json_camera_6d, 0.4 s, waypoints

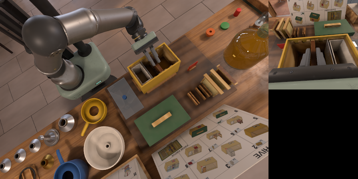R 97 -127 686, 54 80 26, -83 56 -2, 17. Base. Camera 768, -16 -27 -95
{"arm": {"position": [0.097, -0.127, 0.686], "rotation": [0.159, 0.201, -0.967, -0.826, 0.563, -0.019], "gripper": 0.017}, "base": [0.000, 0.000, 0.000]}

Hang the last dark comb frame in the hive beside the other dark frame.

{"arm": {"position": [0.115, -0.134, 0.656], "rotation": [0.159, 0.201, -0.966, -0.826, 0.563, -0.019], "gripper": 0.017}, "base": [0.000, 0.000, 0.000]}
